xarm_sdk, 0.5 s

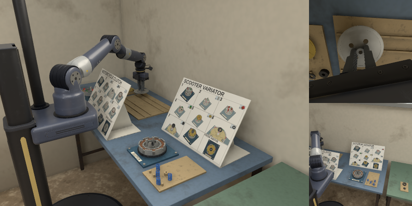R 623 352 69, 0 1 -100, 36 -93 -1, 18. Base. Camera -159 -1182 639, 47 80 -37, 86 -51 -2
arm.set_servo_cartesian([622.6, 351.5, 68.9, -179.6, 0.0, 20.9])
arm.set_gripper_position(140)
base.move(0.0, 0.0, 0.0)

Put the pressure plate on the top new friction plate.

arm.set_servo_cartesian([590.6, 259.9, 121.0, -180.0, 0.0, 18.2])
arm.set_gripper_position(77)
base.move(0.0, 0.1, 0.0)
